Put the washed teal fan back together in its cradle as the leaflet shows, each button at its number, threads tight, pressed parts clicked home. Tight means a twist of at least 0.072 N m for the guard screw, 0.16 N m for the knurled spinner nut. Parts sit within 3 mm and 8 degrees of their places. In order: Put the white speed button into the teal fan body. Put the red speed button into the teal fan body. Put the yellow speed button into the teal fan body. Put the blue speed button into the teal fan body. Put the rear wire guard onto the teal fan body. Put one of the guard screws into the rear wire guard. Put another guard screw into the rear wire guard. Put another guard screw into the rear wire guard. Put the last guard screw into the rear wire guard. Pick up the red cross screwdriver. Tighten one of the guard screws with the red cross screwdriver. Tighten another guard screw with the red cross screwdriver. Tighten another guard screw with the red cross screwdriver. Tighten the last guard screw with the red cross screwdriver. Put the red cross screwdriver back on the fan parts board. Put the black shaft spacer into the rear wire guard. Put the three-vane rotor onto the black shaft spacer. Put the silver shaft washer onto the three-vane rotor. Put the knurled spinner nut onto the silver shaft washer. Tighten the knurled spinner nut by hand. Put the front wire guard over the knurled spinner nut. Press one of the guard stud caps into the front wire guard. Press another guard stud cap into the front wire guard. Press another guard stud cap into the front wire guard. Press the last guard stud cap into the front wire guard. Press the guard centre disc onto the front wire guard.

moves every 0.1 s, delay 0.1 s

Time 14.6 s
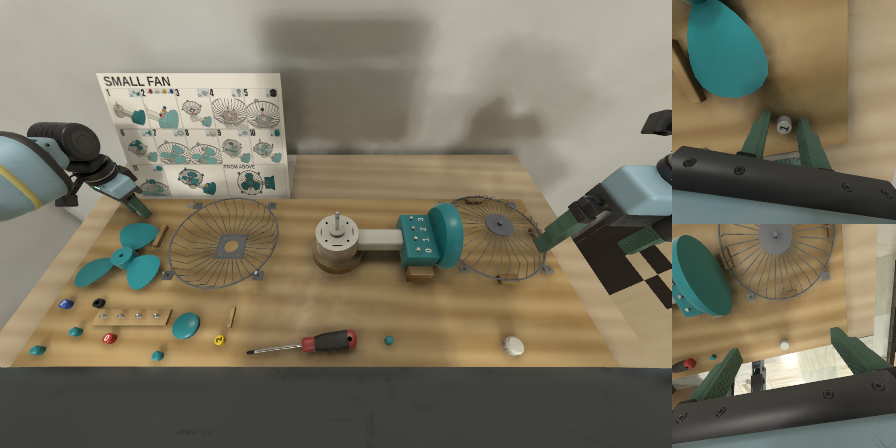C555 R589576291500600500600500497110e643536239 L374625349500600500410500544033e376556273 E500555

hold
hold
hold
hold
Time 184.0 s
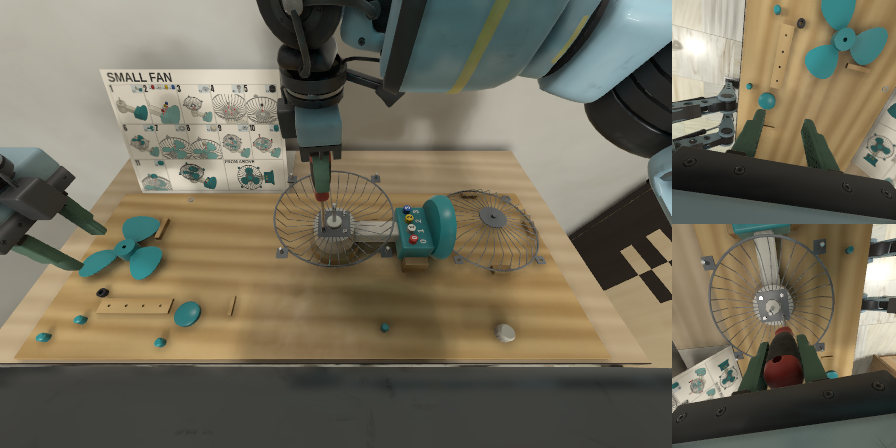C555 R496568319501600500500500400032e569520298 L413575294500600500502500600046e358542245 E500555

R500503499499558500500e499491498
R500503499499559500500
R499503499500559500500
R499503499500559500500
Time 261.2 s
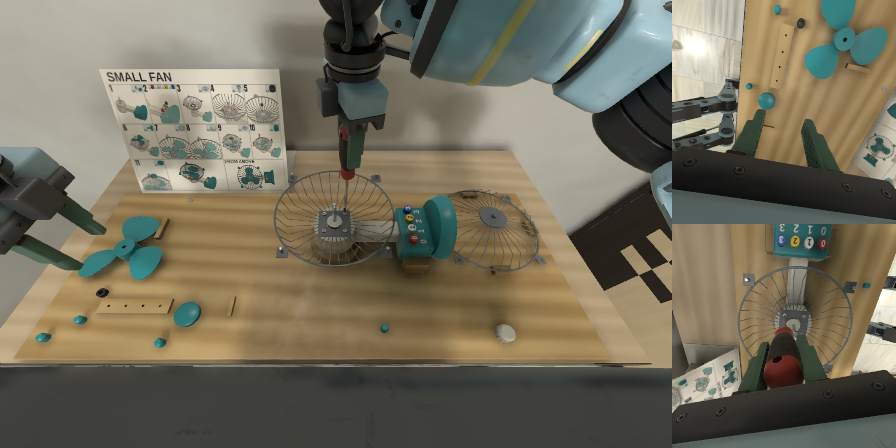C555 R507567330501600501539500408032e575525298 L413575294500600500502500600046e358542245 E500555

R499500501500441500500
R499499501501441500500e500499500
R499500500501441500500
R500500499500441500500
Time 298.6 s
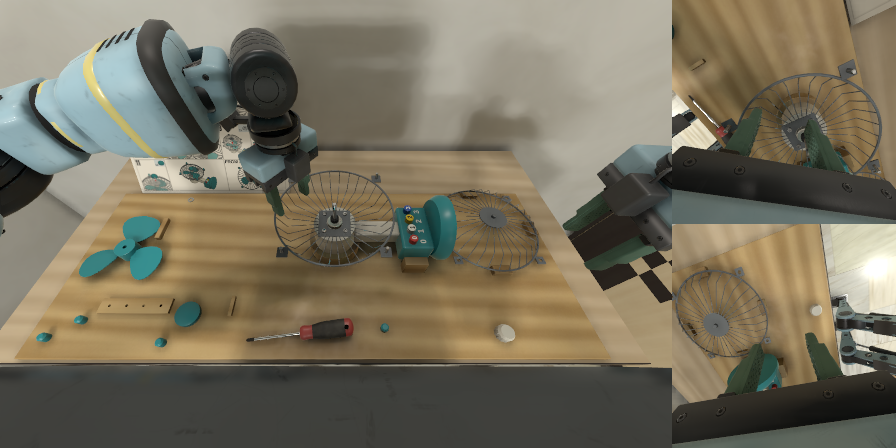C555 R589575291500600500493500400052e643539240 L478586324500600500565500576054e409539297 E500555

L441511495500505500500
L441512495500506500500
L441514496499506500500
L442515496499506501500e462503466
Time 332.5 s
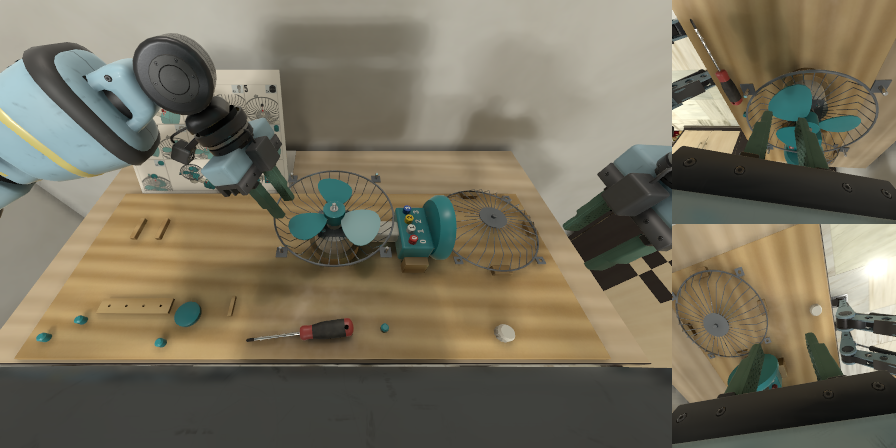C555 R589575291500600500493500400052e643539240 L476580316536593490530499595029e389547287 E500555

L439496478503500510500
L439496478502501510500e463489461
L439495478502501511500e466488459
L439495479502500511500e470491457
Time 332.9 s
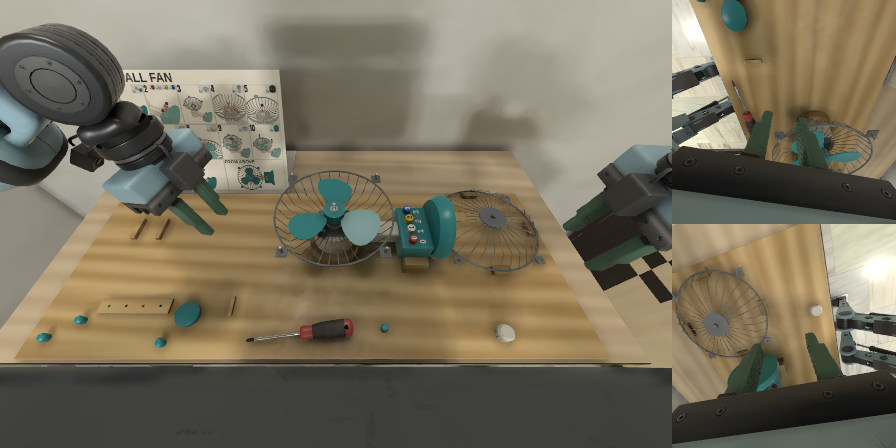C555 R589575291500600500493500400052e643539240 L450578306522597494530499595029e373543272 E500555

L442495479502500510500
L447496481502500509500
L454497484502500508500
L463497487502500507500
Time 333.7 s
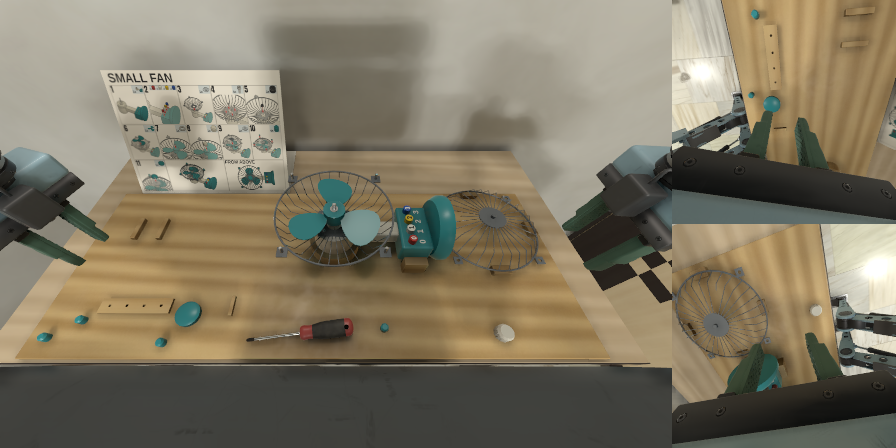C555 R589576291500600500493500400052e643539240 L413575294501600500530499595029e357539243 E500555

hold
hold
B499503500
B499508500
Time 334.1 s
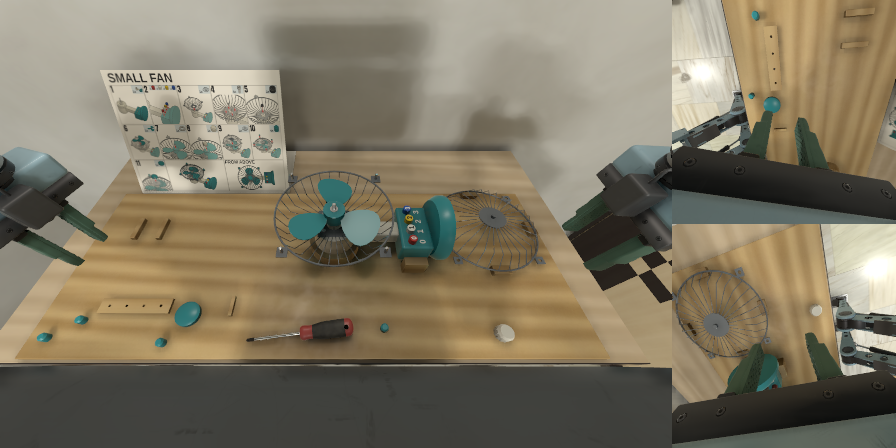C555 R589576291500600500493500400052e643539240 L413575294501600500530500595029e357539243 E500555

B498513500
B497519500
B495524500
B495528500
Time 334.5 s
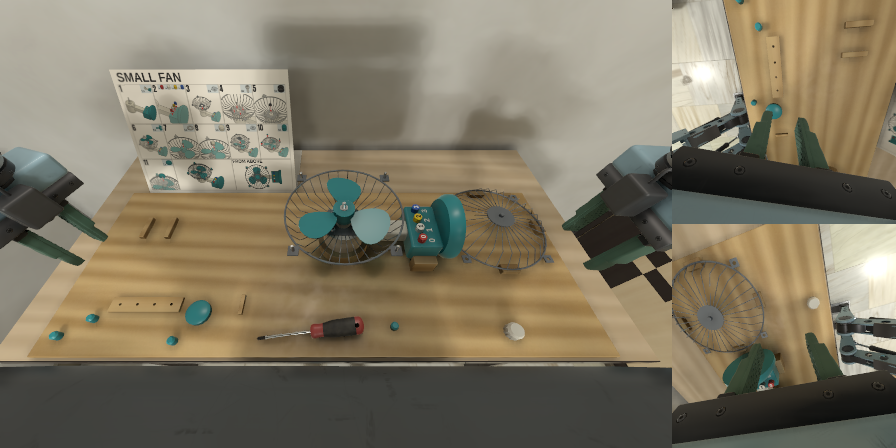C555 R589576291499600500493500400052e643539240 L413575294500600500530500595029e357539243 E500555

B494531500
B494533500
B494535500
B494536500
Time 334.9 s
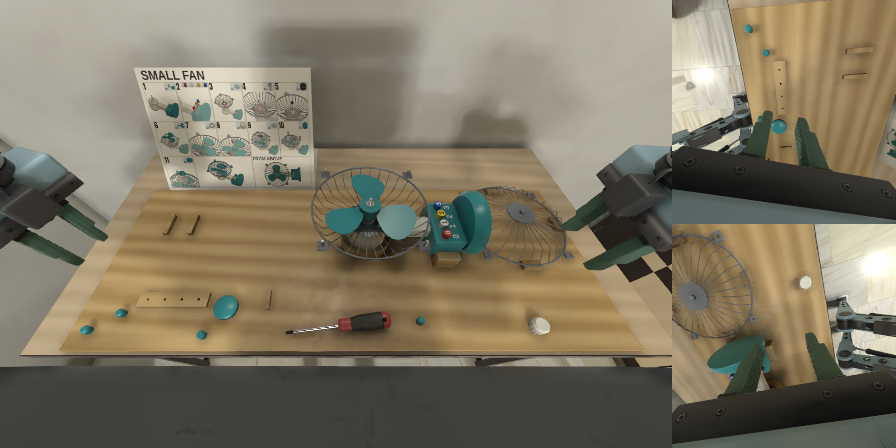C555 R589576291500600500493500400052e643539240 L413575294501600500530500595029e357539243 E500555

B493537500
B493536500
B494534500
B495531500
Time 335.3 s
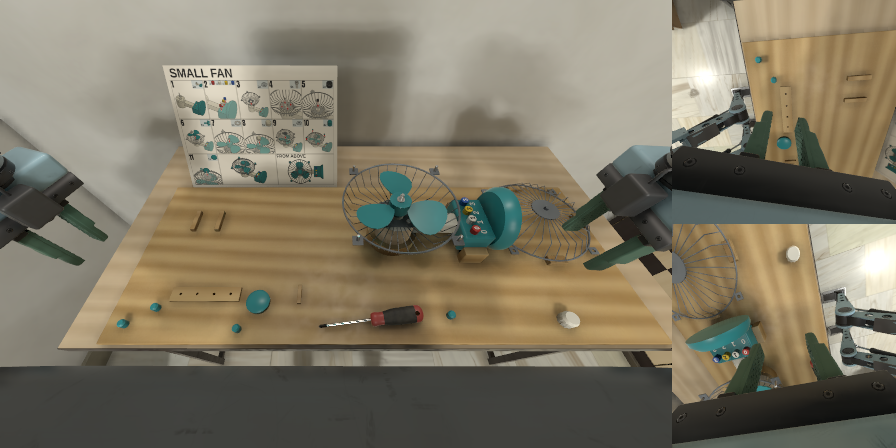C555 R589575291500600500493500400052e645539241 L413576294501600500530500595029e359539244 E500555

B495528500
B496523500
B497519500
B497514500
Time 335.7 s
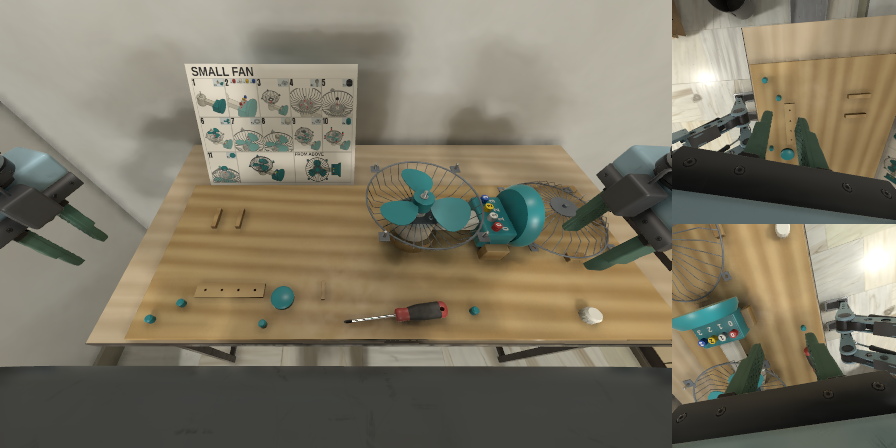C555 R589575291500600500493500400052e644539240 L413576294501600500530500595029e358539244 E500555

B498509500
hold
hold
hold
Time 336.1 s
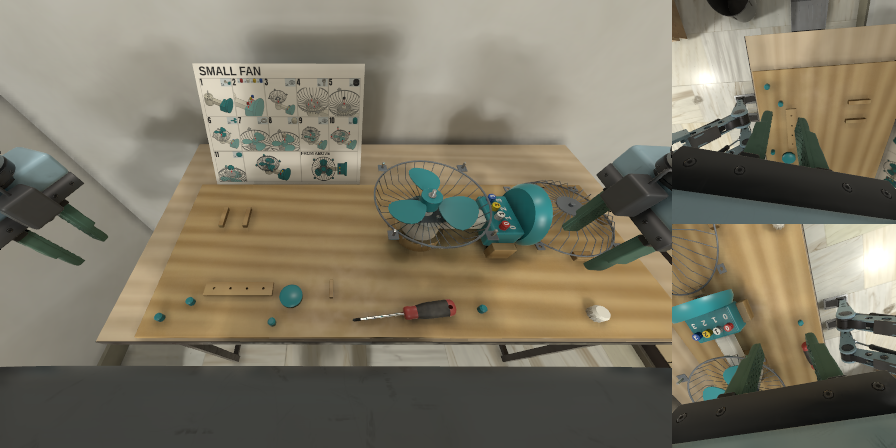C555 R589575291500600500493500400052e643539240 L413576294501600500530500595029e357539243 E500555

hold
hold
hold
hold
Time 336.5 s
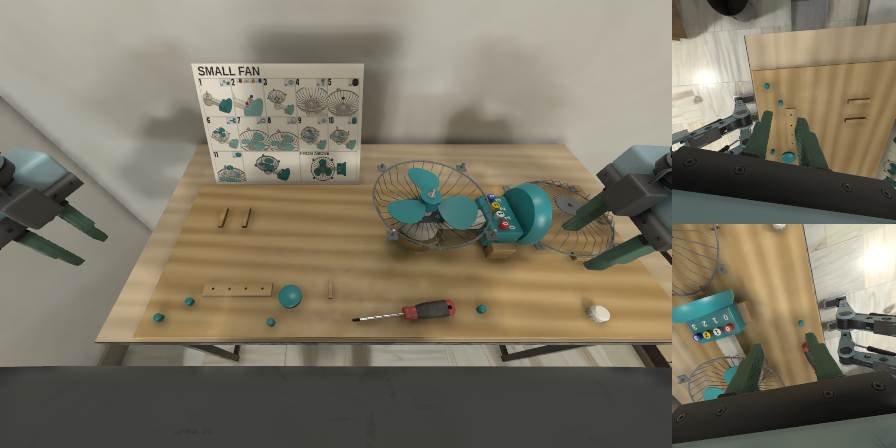C555 R589575291500600500493500400052e643539240 L413575294501600500530500595029e357539243 E500555

R502502500
R512510498
R524521496500500500494
R536530493
R543536492
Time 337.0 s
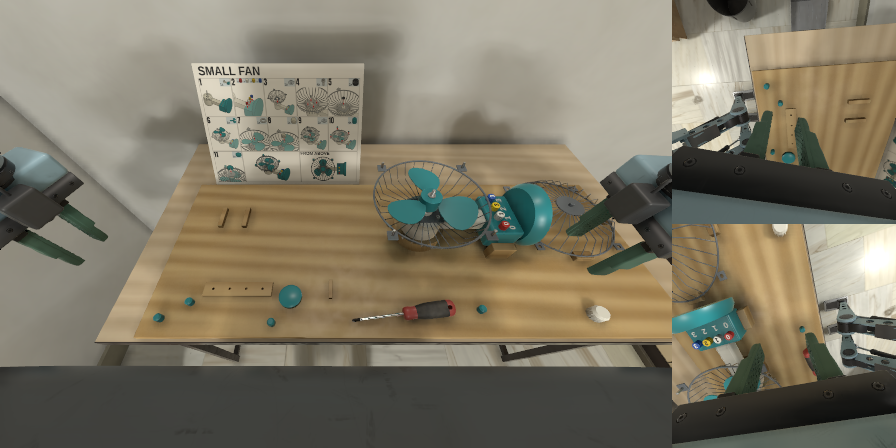C555 R594580291500600500493500400051e645540234 L413576294501600500530500595029e357539243 E500555

R546539492
R546539492
R546538492
R544537492
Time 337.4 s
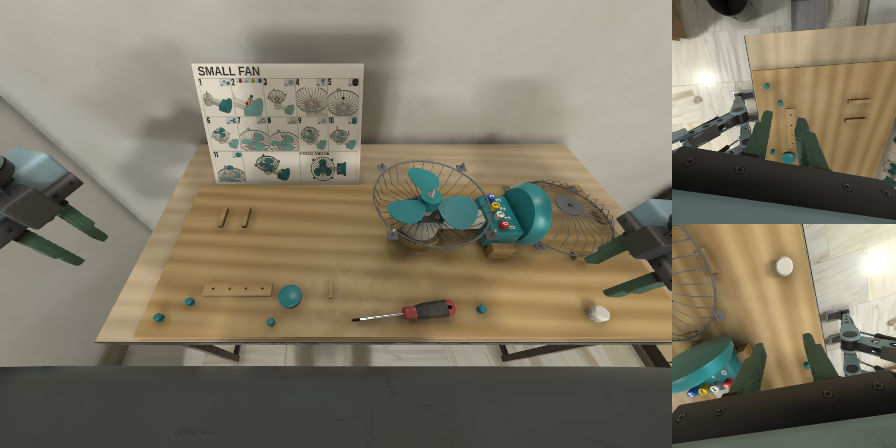C555 R612596287499600500493500400046e646538218 L413575294501600500530500595029e357539243 E500555

R539533493
R534528494
R527522495
R520517497
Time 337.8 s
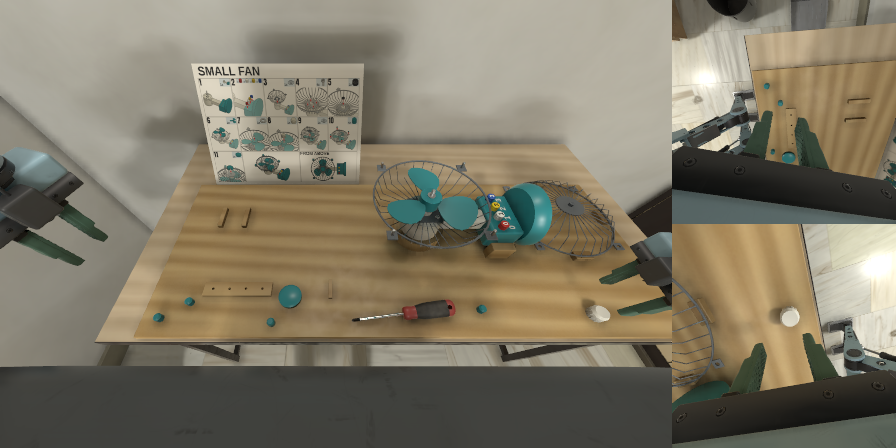C555 R628609284499600500493500400046e646536211 L413575294501600500530500595029e357539243 E500555

R511509499e500502499
R503503499500500499500e500503499
Re500501500
hold
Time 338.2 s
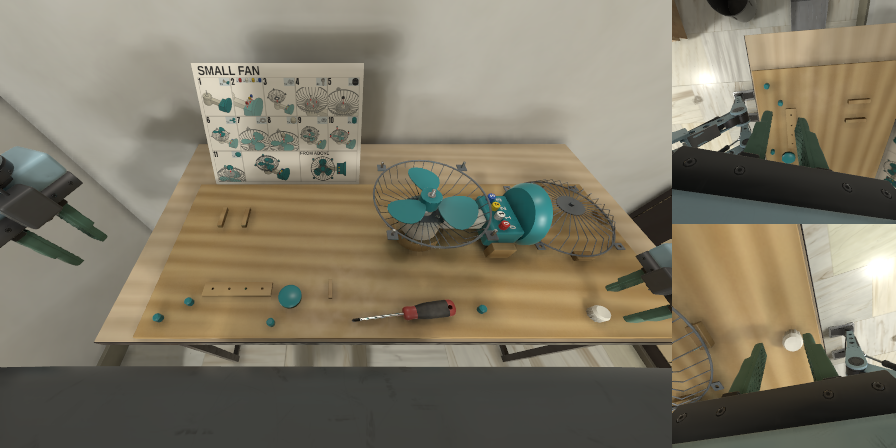C555 R635615282500600500493500400046e646536210 L413575294501600500530500595029e357539243 E500555

hold
R496506498
R492511495
R492516494
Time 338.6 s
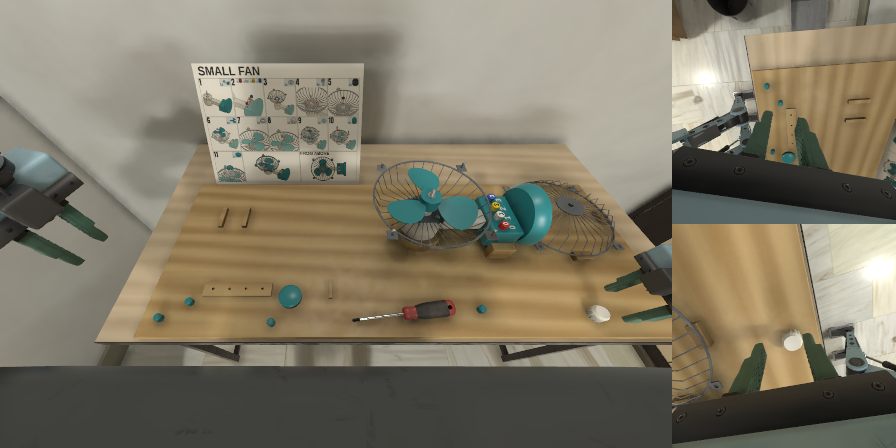C555 R634616282500600500493500400046e646536210 L413575294501600500530500595029e357539243 E500555

R494519496
R496518498
R499514499
R500507500
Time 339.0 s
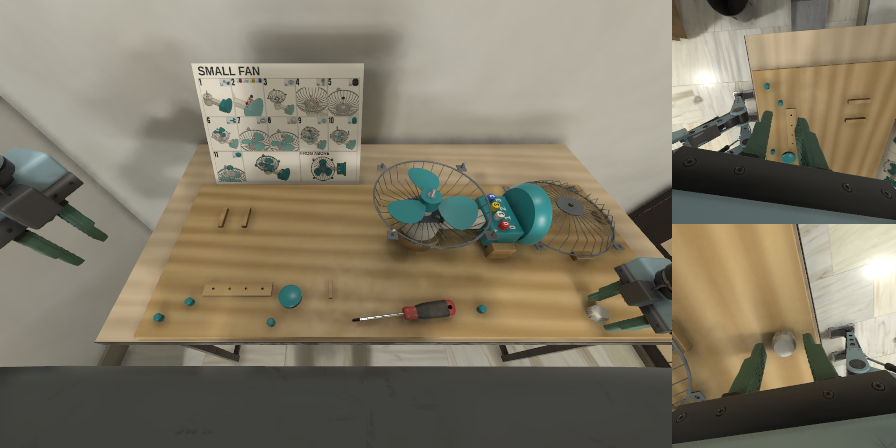C555 R632622280500600500493500400046e646537211 L413575294501600500530500595029e357539243 E500555

hold
R500500500
hold
R500501500
R500503500
R500505500
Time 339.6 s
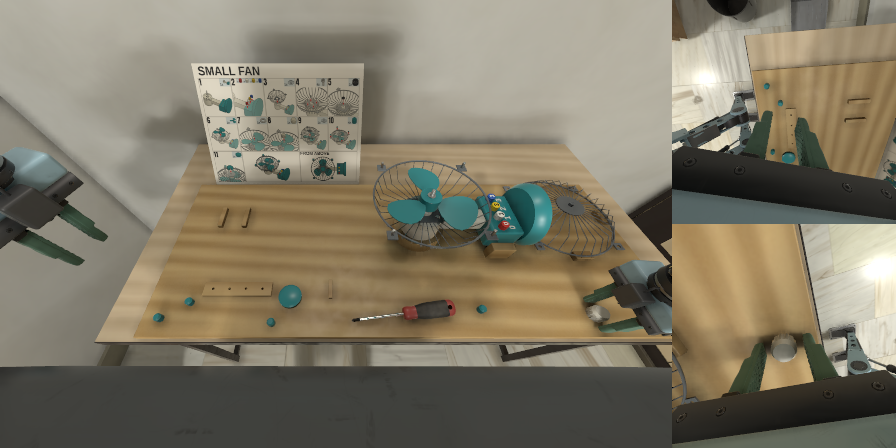C555 R632625280500600500493500400046e646538212 L413575294501600500530500595029e357539243 E500555

R500505500
R500500500
hold
hold
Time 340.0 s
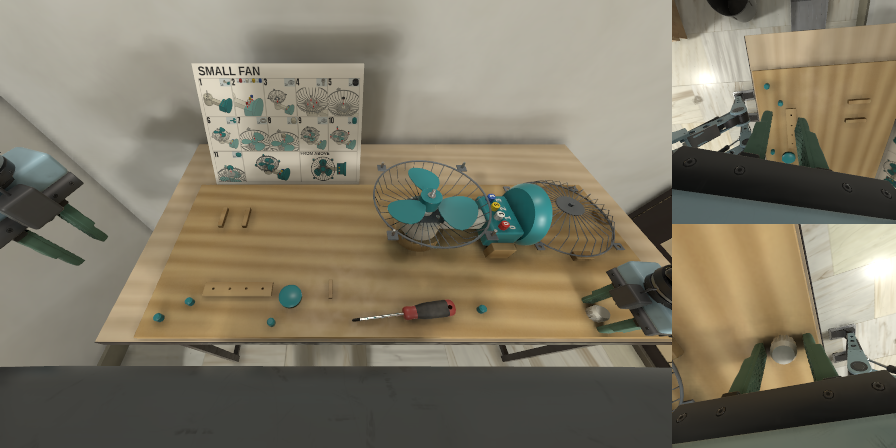C555 R632626280500600499493499400046e646538213 L413575294501600500530500595029e357539243 E500555

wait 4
R500498500501501500500
R500497500501501500460
R501497501500500500460
R500499500500500500460
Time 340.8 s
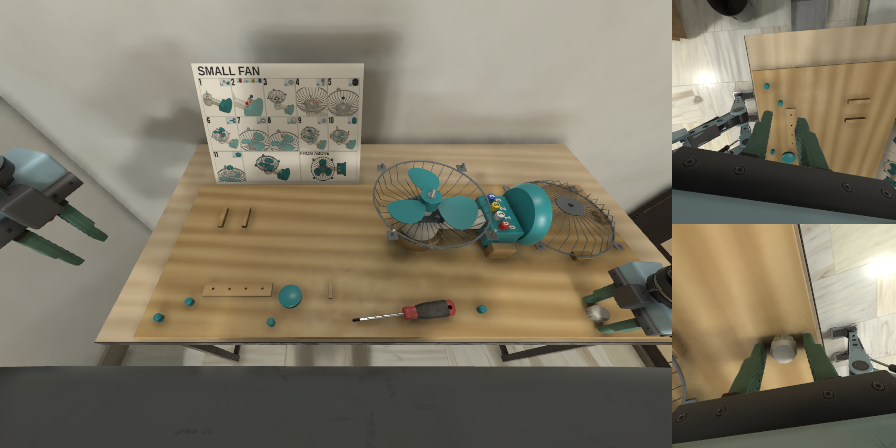C555 R632626280500600500492500400046e646537212 L413575294501600500530500595029e357539243 E500555

R500500500500500500470
hold
hold
hold
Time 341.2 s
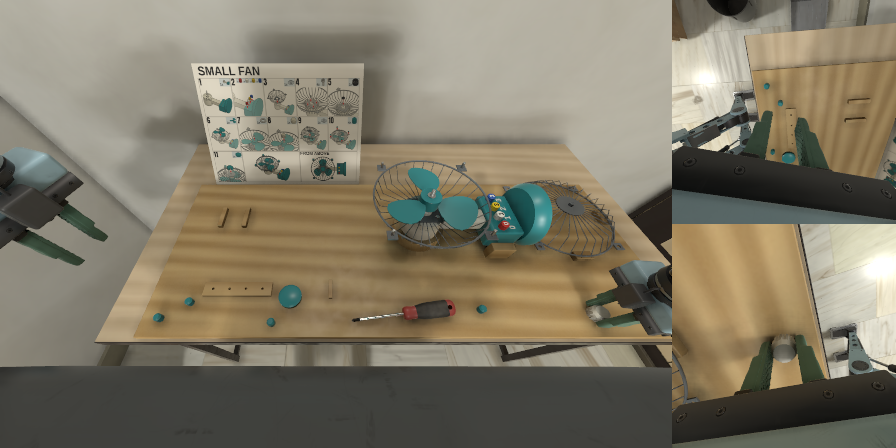C555 R632625280500600500492500400029e646537212 L413575294501600500530500595029e357539243 E500555

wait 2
R500491500
R497482502500498500500
R485477510500489500500
R471475519500479500500
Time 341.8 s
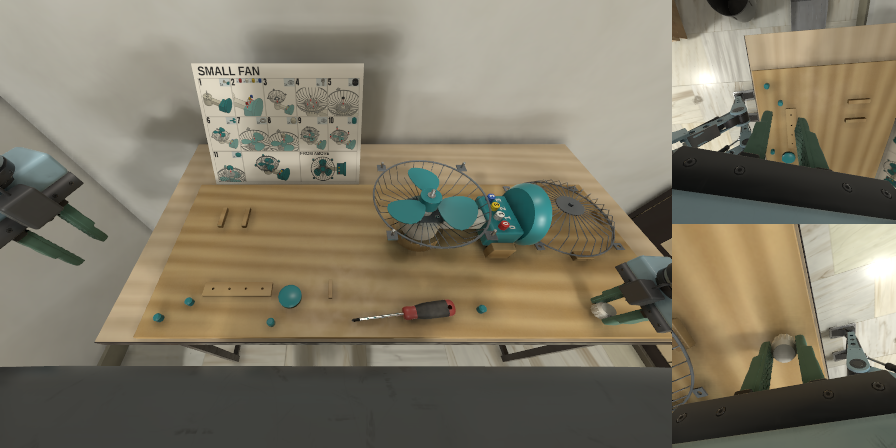C555 R631620281500600500495500400029e646537211 L413575294501600500530500595029e357539243 E500555

R462472525500473500500
R459470527500470500500
R458470527500469500500
R458470527500470500500
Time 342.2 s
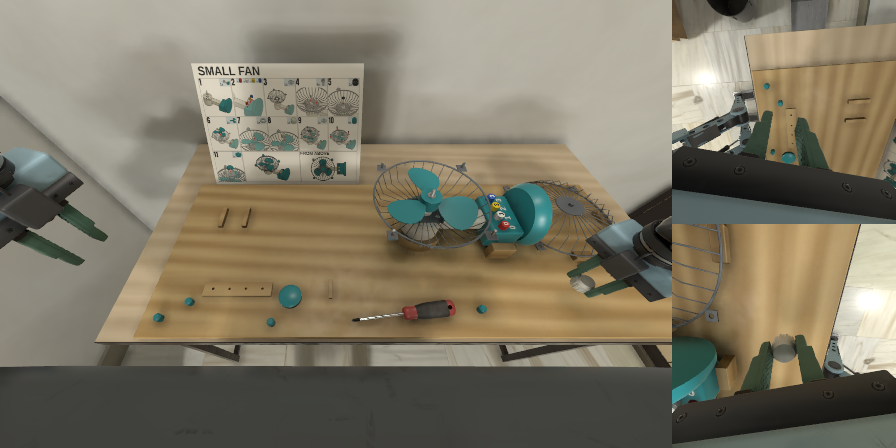C555 R615608292500600501535501406029e646540220 L413575294501600500530500595029e357539243 E500555

R459470528500470500500
R459470528500470500500
R459470527500470500500e485503548
R458470527500469500500e481499550
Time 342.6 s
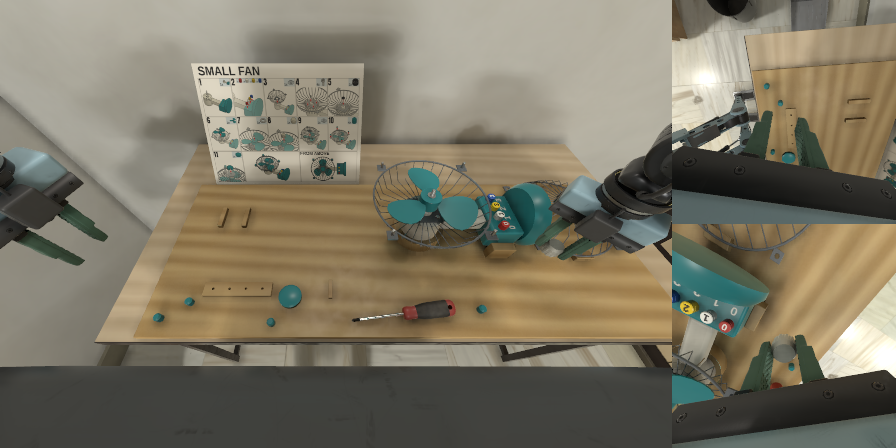C555 R597595304500600500573500431029e643545239 L413575294500600500530500595029e357539243 E500555

R457473528500469500500
R456478528500468500500
R455486530501467500500
R453494531501466500500
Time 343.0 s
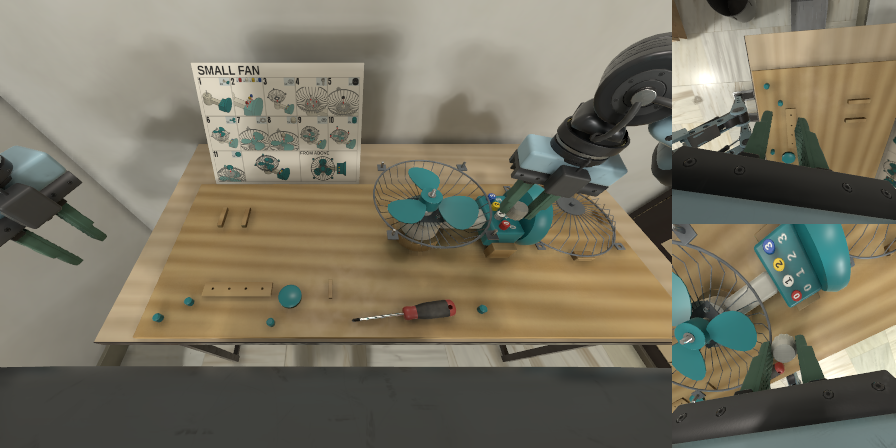C555 R579584316500600500596500473029e634545261 L413575294500600500530500595029e357539243 E500555

R453499531500466500500
R455500530500467500500
R461500527501471500500
R467500522501475500500
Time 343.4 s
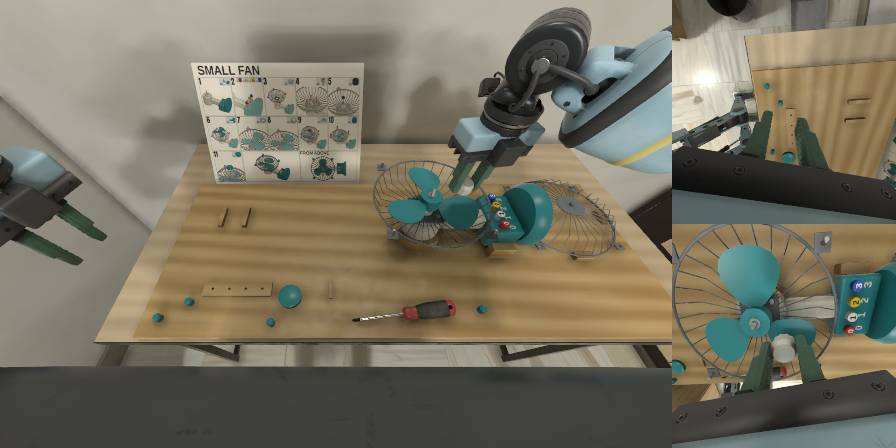C555 R559583330500600499598501522029e618545279 L413575294500600500530500595029e357539243 E500555

R474500517501480500500
R481500513501486500500
R490499507501493501500
hold
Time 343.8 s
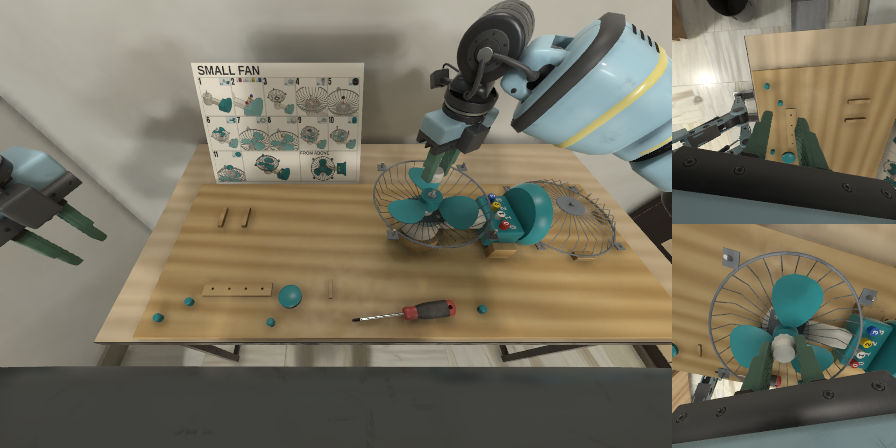C555 R549584337500600500589500546029e607545287 L413575294501600500530500595029e357539243 E500555

R500500500
hold
hold
R501501498
R502502496
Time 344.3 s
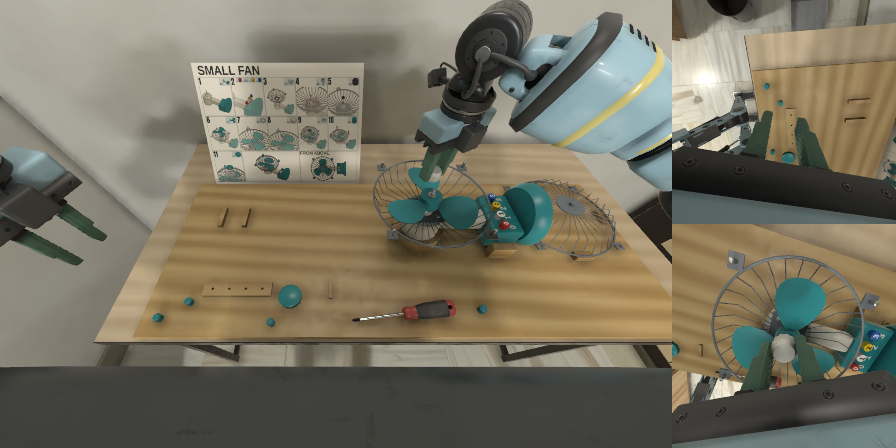C555 R549583337499600500588501547029e606545288 L413575294501600500530500595029e357539243 E500555

R503503496
R503503496
R503503496
R503503495e503498498
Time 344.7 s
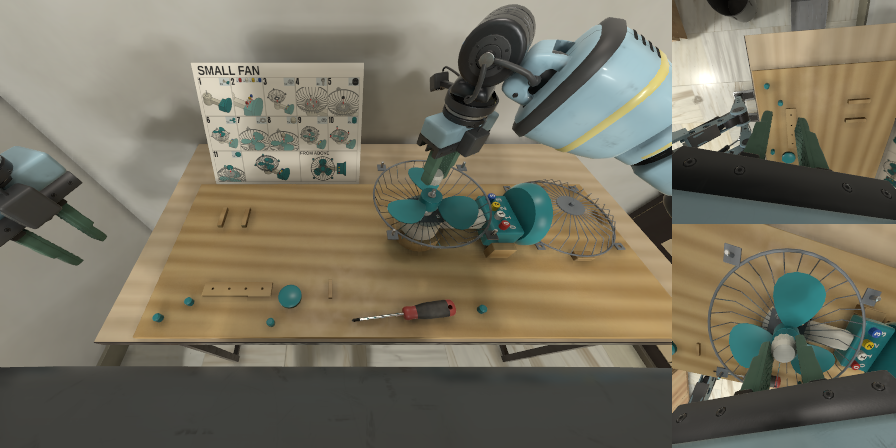C555 R550585335499600500588501547029e608546287 L413575294501600500530500595029e357539243 E500555

R503503495
R502503496
R502504496
R502504498
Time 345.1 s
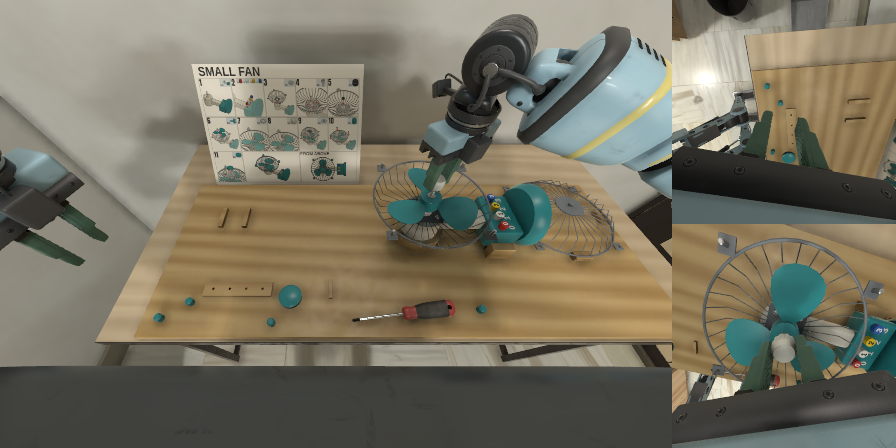C555 R551586334499600500588501547029e610546286 L413576294501600500530500595029e357539243 E500555

R501505499
R500506500
R500506500
R500506500
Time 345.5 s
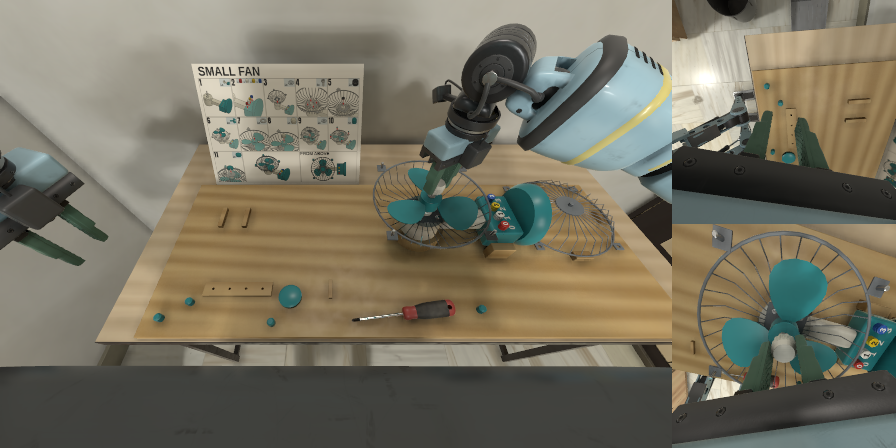C555 R552588333499600500588501547029e610547285 L413576294501600500530500595029e357539243 E500555

R500506500
R500505500
R500505500
R500506500
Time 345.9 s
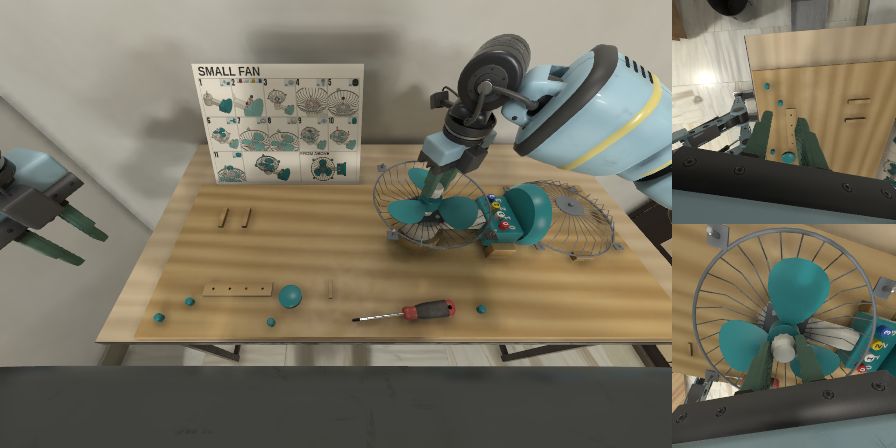C555 R552591333499600500588501547029e611548285 L413576294501600500530500595029e357539243 E500555

R500500500
hold
hold
hold
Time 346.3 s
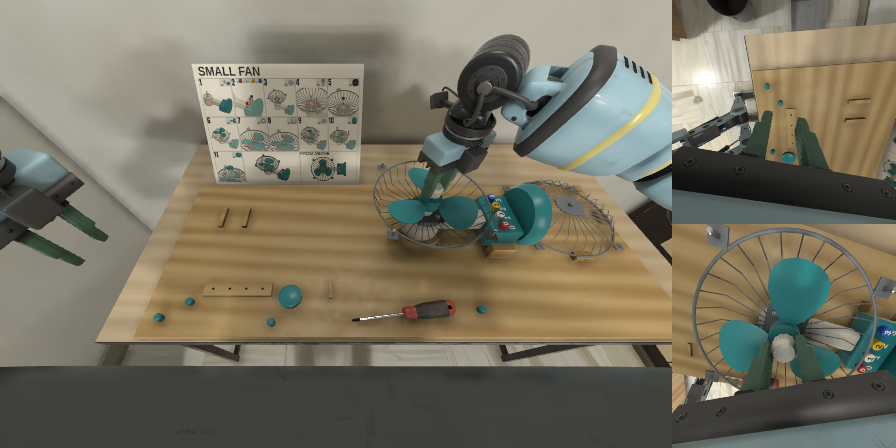C555 R551591333499600500588501547029e611548285 L413576294501600500530500595029e357539243 E500555

hold
hold
R501500500500525500500
R501501500499549500500
R501501500499559500500
